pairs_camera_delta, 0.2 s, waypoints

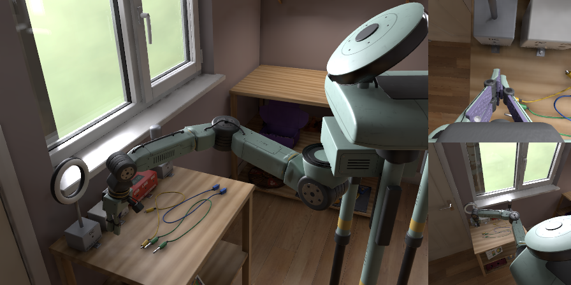R -317 273 1256, -21 83 52, 37 -42 83, 0. Base. Camera 1664, -3 -88 -47

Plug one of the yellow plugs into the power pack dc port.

position x=+20 y=-23 z=+22 rotation rx=+3.3 ry=-10.4 rz=+4.6 grip=+24 | base forward=+0 left=+0 turn_left=+0.0
